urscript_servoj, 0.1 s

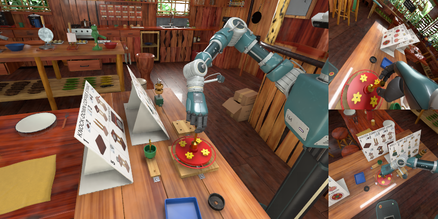R joints 126 29 -129 102 -26 43 118, 472 23 183, 0 1 -100, -12 99 1, 22, tips 16 28 124, 24 64 125, 6 65 125, -10 41 60, -22 40 54. Torso joints 683. Base. Camera 587 576 593, 3 -85 -52, -100 -6 4
servoj([2.2008, 0.5059, -2.2499, 1.7754, -0.4514, 0.7505, 2.0645])
rq_move(196)
set_thumb([0.016, 0.028, 0.124])
set_index([0.024, 0.064, 0.125])
set_middle([0.006, 0.065, 0.125])
set_ring([-0.010, 0.041, 0.060])
set_little([-0.022, 0.040, 0.054])
set_torso([0.683])
set_base([0.000, 0.000, 0.0000])

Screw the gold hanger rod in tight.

servoj([2.1169, 0.4934, -2.1656, 1.6799, -0.4491, 0.9323, 1.8816])
rq_move(152)
set_thumb([0.015, 0.020, 0.124])
set_index([0.024, 0.074, 0.125])
set_middle([0.006, 0.074, 0.125])
set_ring([-0.010, 0.039, 0.063])
set_little([-0.022, 0.039, 0.058])
set_base([0.000, 0.000, -0.0003])
